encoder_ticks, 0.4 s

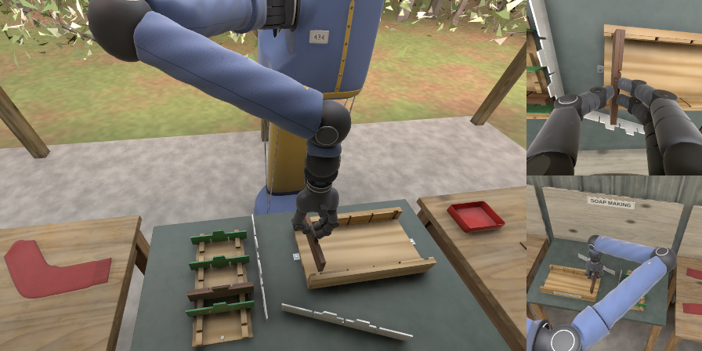R joints 100 40 -113 112 -67 -2 70, 714 -180 976, 6 7 -100, -1 100 7, 2, tips 0 -10 176, 15 14 177, -15 14 177. Torso joints 803. Base. Camera 1087 -394 1605, -69 11 -71, 14 99 2
3182,2504,762,3323,1286,2031,2847,2,0,-10,176,15,14,177,-15,14,177,803,0,0,2048

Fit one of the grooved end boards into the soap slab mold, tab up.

3179,2510,754,3323,1305,2025,2845,0,0,6,168,15,1,172,-15,1,172,804,0,0,2048
